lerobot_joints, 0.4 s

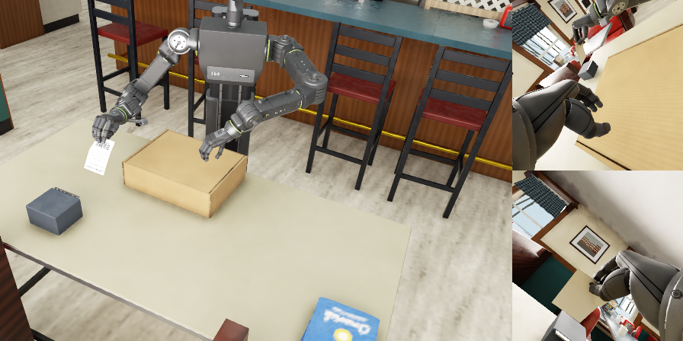R joints 12 38 -3 108 -14 -36 49, 618 -389 232, 79 -21 -58, 56 -15 82, 0, tips 12 34 104, 17 43 105, 3 42 106, -10 40 101, -23 40 92. L joints 85 23 -93 80 104 -43 -24, 565 -43 169, 2 -13 -99, -29 95 -13, 29, tips 12 -18 104, 18 -60 105, 3 -60 105, -10 -62 102, -23 -63 92. Torso joints 729. Base. Camera 1856 28 1031, -82 6 -58, 0 100 9
{"right_j1.pos": 11.9, "right_j2.pos": 37.8, "right_j3.pos": -2.6, "right_j4.pos": 108.1, "right_j5.pos": -14.3, "right_j6.pos": -36.0, "right_j7.pos": 49.5, "right_grip.pos": 0, "right_thumb_x.pos": 12.5, "right_thumb_y.pos": 34.2, "right_thumb_z.pos": 103.5, "right_index_x.pos": 17.5, "right_index_y.pos": 42.9, "right_index_z.pos": 105.0, "right_middle_x.pos": 2.6, "right_middle_y.pos": 41.9, "right_middle_z.pos": 106.1, "right_ring_x.pos": -9.9, "right_ring_y.pos": 39.5, "right_ring_z.pos": 101.0, "right_little_x.pos": -23.4, "right_little_y.pos": 40.2, "right_little_z.pos": 92.0, "left_j1.pos": 85.4, "left_j2.pos": 23.1, "left_j3.pos": -93.4, "left_j4.pos": 80.1, "left_j5.pos": 104.5, "left_j6.pos": -42.5, "left_j7.pos": -24.3, "left_grip.pos": 36, "left_thumb_x.pos": 12.4, "left_thumb_y.pos": -18.4, "left_thumb_z.pos": 104.3, "left_index_x.pos": 17.8, "left_index_y.pos": -59.8, "left_index_z.pos": 105.2, "left_middle_x.pos": 3.2, "left_middle_y.pos": -60.3, "left_middle_z.pos": 105.1, "left_ring_x.pos": -10.3, "left_ring_y.pos": -61.5, "left_ring_z.pos": 101.9, "left_little_x.pos": -23.0, "left_little_y.pos": -62.8, "left_little_z.pos": 91.9, "t1.pos": 729.1, "forward.pos": 0.0, "left.pos": 0.0, "turn_left.pos": 0.0}

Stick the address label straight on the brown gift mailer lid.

{"right_j1.pos": 9.0, "right_j2.pos": 31.9, "right_j3.pos": -5.0, "right_j4.pos": 118.3, "right_j5.pos": -20.0, "right_j6.pos": -44.1, "right_j7.pos": 47.7, "right_grip.pos": 0, "right_thumb_x.pos": 13.6, "right_thumb_y.pos": 44.3, "right_thumb_z.pos": 99.6, "right_index_x.pos": 17.3, "right_index_y.pos": 35.1, "right_index_z.pos": 101.9, "right_middle_x.pos": 3.4, "right_middle_y.pos": 37.3, "right_middle_z.pos": 103.7, "right_ring_x.pos": -9.9, "right_ring_y.pos": 39.6, "right_ring_z.pos": 101.0, "right_little_x.pos": -23.2, "right_little_y.pos": 40.7, "right_little_z.pos": 91.8, "left_j1.pos": 84.9, "left_j2.pos": 19.8, "left_j3.pos": -92.3, "left_j4.pos": 74.9, "left_j5.pos": 106.8, "left_j6.pos": -46.3, "left_j7.pos": -29.0, "left_grip.pos": 37, "left_thumb_x.pos": 12.2, "left_thumb_y.pos": -18.1, "left_thumb_z.pos": 104.6, "left_index_x.pos": 18.1, "left_index_y.pos": -59.6, "left_index_z.pos": 105.4, "left_middle_x.pos": 3.2, "left_middle_y.pos": -60.2, "left_middle_z.pos": 105.2, "left_ring_x.pos": -10.3, "left_ring_y.pos": -61.4, "left_ring_z.pos": 101.9, "left_little_x.pos": -23.1, "left_little_y.pos": -62.6, "left_little_z.pos": 91.9, "t1.pos": 729.2, "forward.pos": 0.0, "left.pos": 0.0, "turn_left.pos": 0.0}
